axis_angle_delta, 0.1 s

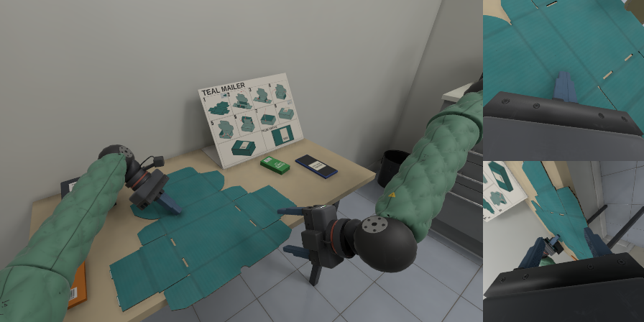R 659 35 72, 83 22 -51, -55 18 -81, 76. L 921 220 18, -45 -50 -74, -74 68 -1, 0. Base. Camera 385 313 504, 73 -43 -54, -52 -85 -2

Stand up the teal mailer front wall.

right position: 0.1 3.3 -0.8; rotation: -0.31 -0.55 0.77 9.7
left position: -0.2 0.2 -0.8; rotation: 0.94 0.25 -0.21 0.8
base: 0.0 0.0 0.0
